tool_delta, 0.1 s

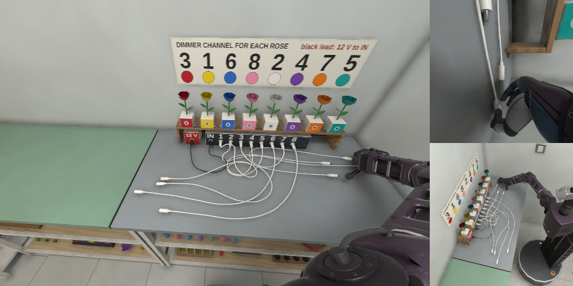R 620 533 435, 72 69 -2, 6 -3 100, 9, tips 15 24 90, 15 55 92, 5 36 62, -8 34 55, -18 33 50. Base. Camera 542, 0 68 73, 100 0 0

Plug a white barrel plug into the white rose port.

R506501507500500500501t500499501i500500500m500500499r500500500l501500499 B500500500
